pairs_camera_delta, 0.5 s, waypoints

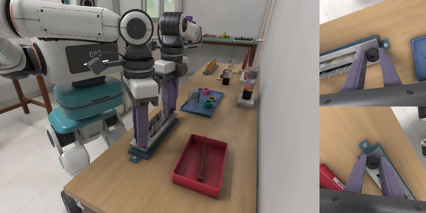R -49 80 454, -2 89 45, -35 -43 83, 27. L 33 8 597, -1 89 45, 60 -36 72, 26. Base. Camera 326, 2 -89 -45

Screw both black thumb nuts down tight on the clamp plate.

R: position x=+0 y=-1 z=+2 rotation rx=+1.0 ry=-46.8 rz=-23.9 grip=+15 | L: position x=+0 y=+0 z=+0 rotation rx=+0.8 ry=-46.5 rz=-23.7 grip=+15 | base forward=-1 left=+0 turn_left=+0.0
